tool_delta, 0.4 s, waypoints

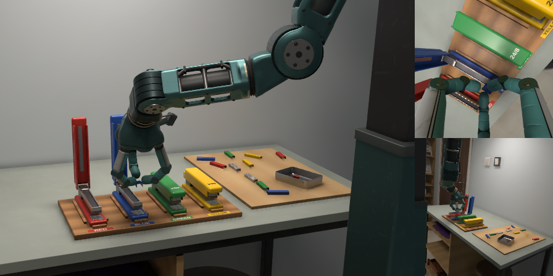R -134 391 1125, -7 98 20, 36 21 -91, 15, tips 0 -15 135, 14 8 137, -14 8 136. Base. Camera 473, 1 25 97, 100 -3 0

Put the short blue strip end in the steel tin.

R649455483492526543497t500500500i498499499m502499499 B500500500
